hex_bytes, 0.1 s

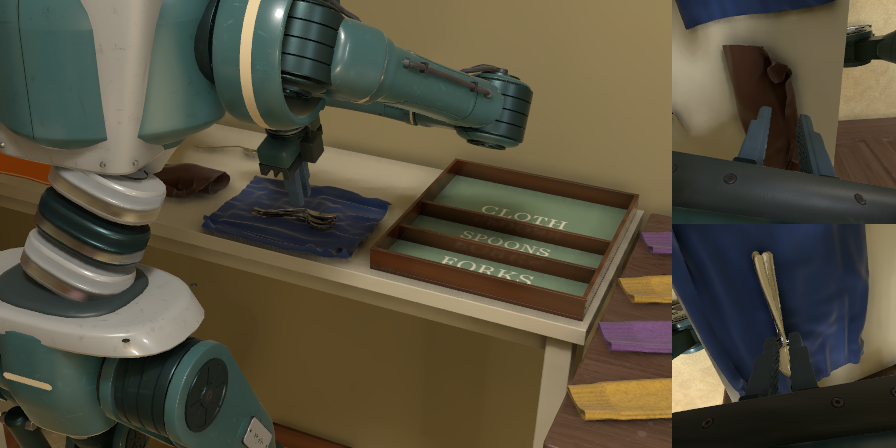R -47 660 1357, 12 96 25, 41 -28 87, 12. L -260 610 1467, 0 100 0, -68 0 -73, 27. Base. Camera 719, 0 46 89, 100 -1 0

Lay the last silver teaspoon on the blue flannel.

7E58027C780F8087F0E127D072881F80F7F97A5C59800800800
